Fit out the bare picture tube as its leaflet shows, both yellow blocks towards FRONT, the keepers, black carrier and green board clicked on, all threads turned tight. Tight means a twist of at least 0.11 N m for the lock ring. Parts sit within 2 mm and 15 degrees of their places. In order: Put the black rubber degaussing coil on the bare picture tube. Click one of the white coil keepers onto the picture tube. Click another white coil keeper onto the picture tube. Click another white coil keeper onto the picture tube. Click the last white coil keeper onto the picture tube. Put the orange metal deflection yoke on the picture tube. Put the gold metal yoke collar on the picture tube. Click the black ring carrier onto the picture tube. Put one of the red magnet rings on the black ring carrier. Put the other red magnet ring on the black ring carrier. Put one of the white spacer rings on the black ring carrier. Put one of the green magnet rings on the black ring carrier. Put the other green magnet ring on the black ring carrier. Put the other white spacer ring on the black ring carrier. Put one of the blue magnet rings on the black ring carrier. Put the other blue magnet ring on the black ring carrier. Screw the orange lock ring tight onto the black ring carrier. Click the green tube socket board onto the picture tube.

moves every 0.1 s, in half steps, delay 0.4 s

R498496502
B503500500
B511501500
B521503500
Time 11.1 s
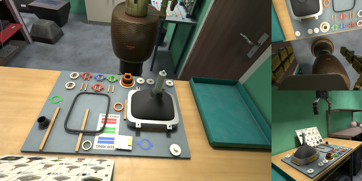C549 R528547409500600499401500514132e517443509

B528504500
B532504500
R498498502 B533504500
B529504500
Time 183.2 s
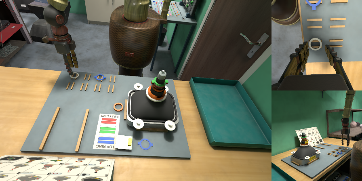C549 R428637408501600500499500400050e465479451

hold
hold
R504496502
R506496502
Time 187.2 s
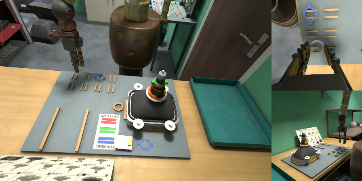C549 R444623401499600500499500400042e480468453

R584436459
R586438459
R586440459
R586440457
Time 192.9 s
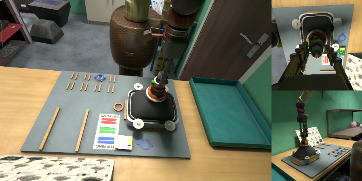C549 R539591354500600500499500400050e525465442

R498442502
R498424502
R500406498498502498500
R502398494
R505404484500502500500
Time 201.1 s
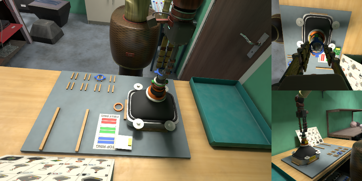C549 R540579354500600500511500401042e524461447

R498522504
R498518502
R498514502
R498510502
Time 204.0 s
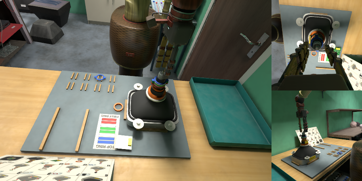C549 R539575354500600500510500401050e524459449

R437498548
R427524556500502500500
R423542559500504500500
R423558559
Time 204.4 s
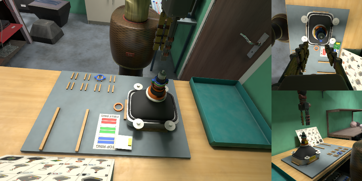C549 R531562360500600500509500400050e520453458

R427564556502502500500
R431568554
R433572552500502502500
R435574552500504502500
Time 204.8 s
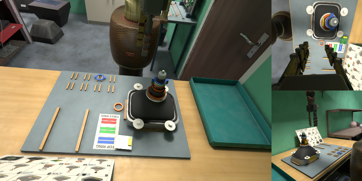C549 R515571372500600499507499400050e515451465

R435576552
R437576550500502502500
R439578548500502502500
R439580548
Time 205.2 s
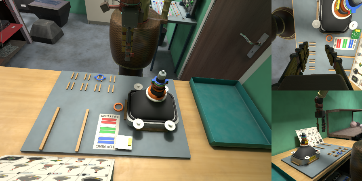C549 R501587382501600500505500400050e510453465

R439582548500502500500
R441582548500504500500
R443582545
R444582543498502502500
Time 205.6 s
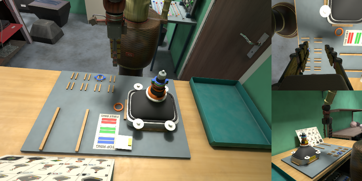C549 R488604392500600500504500400050e504457461

R446580541498502502500
R454570537
R462558530500502502500
R473540520500504502500
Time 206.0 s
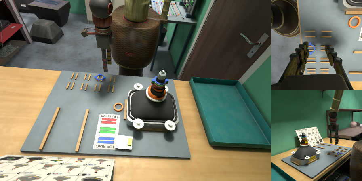C549 R475623402501600500502500400050e494465454

R483526515
R492510506
hold
hold
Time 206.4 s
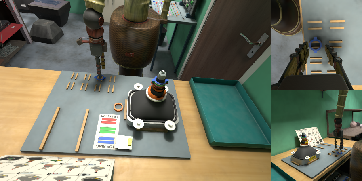C549 R467636408501600500500500400050e486472449

hold
hold
hold
R502496502
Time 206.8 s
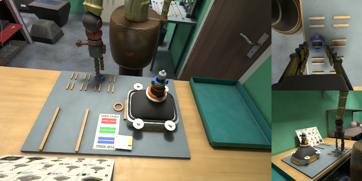C549 R466638409500600500500500400050e485473448

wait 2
R502498502
hold
R502504500
R500516500
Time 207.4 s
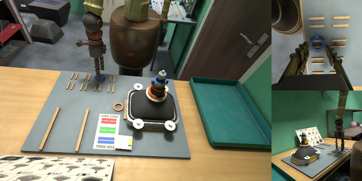C549 R466637409500600500500500400050e485473448

R500526500
R500532500
R502530502
R500520502
R500508502
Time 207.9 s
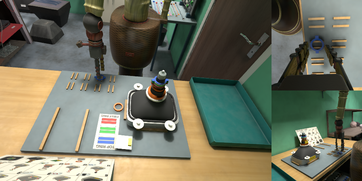C549 R466640408500600500500500400050e484476446

hold
hold
hold
R500498502500502500484
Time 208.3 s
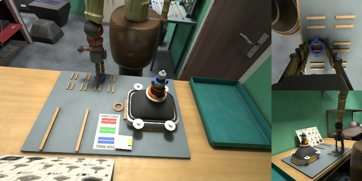C549 R466646408500600500500500400050e483479443

hold
hold
hold
hold
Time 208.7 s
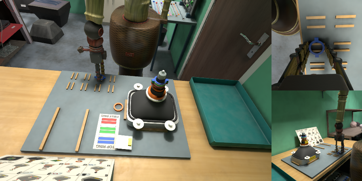C549 R466646408500600500499500400050e483479443

hold
R502500504
hold
hold
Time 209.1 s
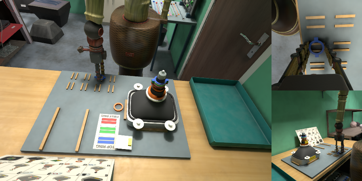C549 R466646408500600500499500400043e483479443

hold
hold
hold
R502486502
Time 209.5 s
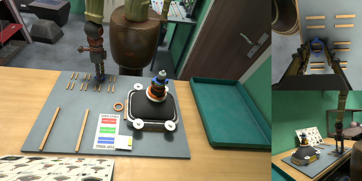C549 R466646408500600500499500400042e483479443

R504470500500498500500
R513448489
R527436482500498500500
R542422471
R552416463500498500500
R558412459500496500500
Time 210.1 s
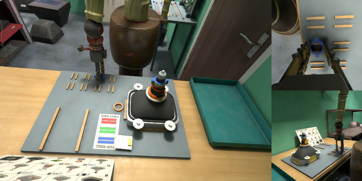C549 R467642408500600500500500400042e485475446

R560414456
R561416454500498498500
R561416454500496498500
R563418454
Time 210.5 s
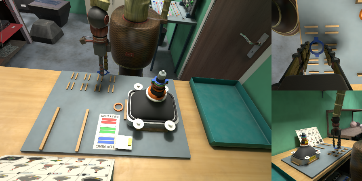C549 R476626401499600500501500400042e496465453

R565420452
R565422450500498498500
R565422450500496498500
R567424450
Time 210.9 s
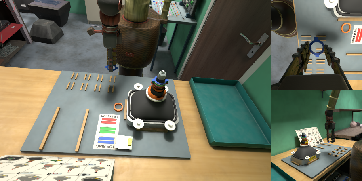C549 R489608391499600500504500400042e505458459

R567424450500498498500
R569426448500498498500
R569430448500496498500
R571436446
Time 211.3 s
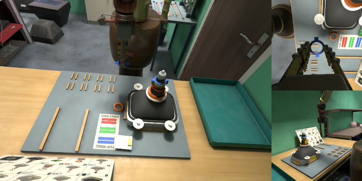C549 R503592381499600500505500400042e512455461

R573440446500498498500
R573450448500498498500
R569462448
R558484457498496498500
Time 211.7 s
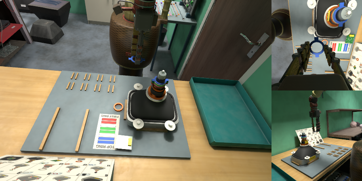C549 R519577369499600500507500400042e517454459

R544506467
R525530483
R514544491500498498500
R504542500
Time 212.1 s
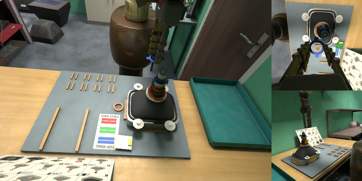C549 R534568358499600500509500400042e522457452

R498532502
R496514504498500500500
hold
hold
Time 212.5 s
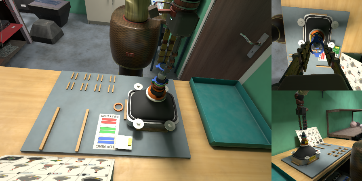C549 R540576354500600501511501401042e524460447

hold
hold
hold
hold
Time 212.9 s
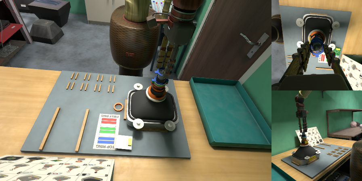C549 R540579354500600500511500401042e524461447

R496496502
hold
hold
hold
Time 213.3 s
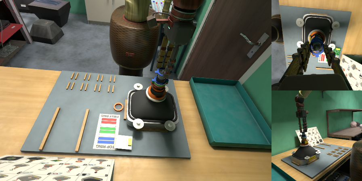C549 R540579354500600500511500401042e524461446

R496508502
R496518502
R496522504
R498518502
R498514504
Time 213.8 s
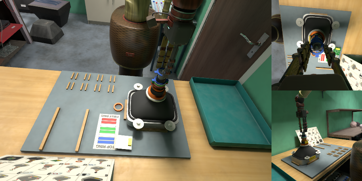C549 R539580354500600500511500401042e524461446

R498512504
hold
R498500502
hold
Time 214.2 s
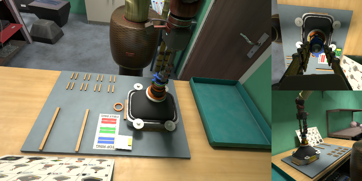C549 R539584354500600500511500401042e525463444

hold
R498504502
R498512502
R498514502
R498508502500500500510
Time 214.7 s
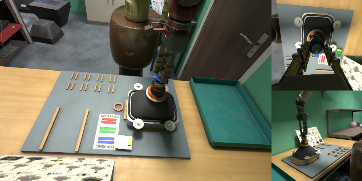C549 R539586354500600500511500401042e525463444

R498502502500500500508
hold
hold
hold
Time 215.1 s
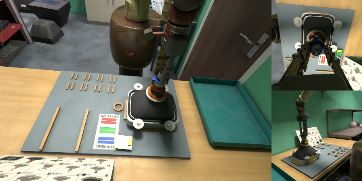C549 R539589354500600500511500401042e525464443

hold
hold
hold
hold
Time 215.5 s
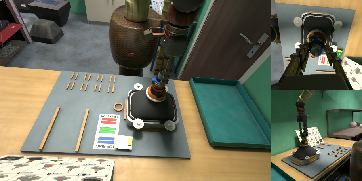C549 R539589354500600500511500401052e525464442

hold
hold
R498484504
R498468504498500500512
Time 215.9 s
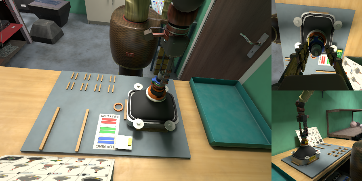C549 R539589353500600500511500401050e525464442

R498446502
R496434502500498500500
R492424498
R486426497502496500500
R477442491500496500500
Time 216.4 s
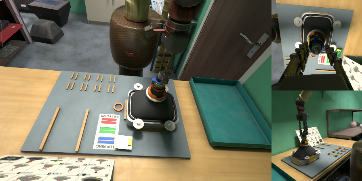C549 R539583354500600500511500401050e524462445

R469466490500496500500
R461494488500496500500
R453520489500496500500
R446548493500496500500
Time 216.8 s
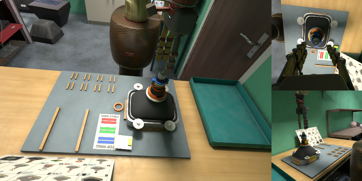C549 R537569352500600500513500401062e523458449

R442564495500496500500
R442578501500496500500
R444586503500496500500
R446588507498496500500
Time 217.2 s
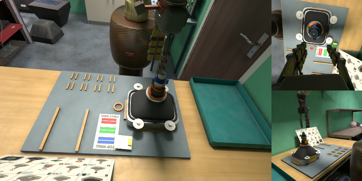C549 R527573349500600500516500401062e519460446

R449590511498496500500
R453590515498496500500
R457592517498496502500
R457592519500496502500
